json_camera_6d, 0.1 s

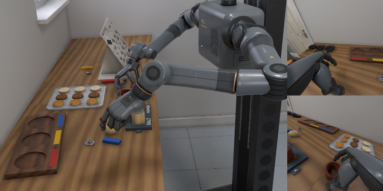R -87 -22 1847, 19 98 1, -97 19 -16, 45, tips 17 5 124, 27 88 125, 6 44 75, -13 40 66. L -88 92 1194, -18 69 70, 77 -34 54, 44, tips 17 -5 124, 27 -87 125, 6 -43 75, -13 -40 66. Base. Camera 1610, -6 -91 -41
{"right": {"position": [-0.087, -0.022, 1.847], "rotation": [0.157, -0.024, -0.987, -0.969, 0.188, -0.159], "gripper": 0.045, "thumb": [0.017, 0.005, 0.124], "index": [0.027, 0.088, 0.125], "middle": [0.006, 0.044, 0.075], "ring": [-0.013, 0.040, 0.066]}, "left": {"position": [-0.088, 0.092, 1.194], "rotation": [-0.610, -0.636, 0.472, 0.771, -0.340, 0.539], "gripper": 0.044, "thumb": [0.017, -0.005, 0.124], "index": [0.027, -0.087, 0.125], "middle": [0.006, -0.043, 0.075], "ring": [-0.013, -0.040, 0.066]}, "base": [0.000, 0.000, 0.000]}

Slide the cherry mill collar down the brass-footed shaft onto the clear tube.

{"right": {"position": [-0.086, -0.019, 1.848], "rotation": [0.157, -0.024, -0.987, -0.969, 0.187, -0.159], "gripper": 0.045, "thumb": [0.017, 0.004, 0.124], "index": [0.027, 0.088, 0.125], "middle": [0.006, 0.044, 0.074], "ring": [-0.013, 0.040, 0.066]}, "left": {"position": [-0.088, 0.092, 1.194], "rotation": [-0.610, -0.636, 0.472, 0.771, -0.340, 0.539], "gripper": 0.044, "thumb": [0.016, -0.005, 0.124], "index": [0.027, -0.087, 0.125], "middle": [0.006, -0.043, 0.075], "ring": [-0.013, -0.040, 0.067]}, "base": [0.000, 0.000, 0.000]}
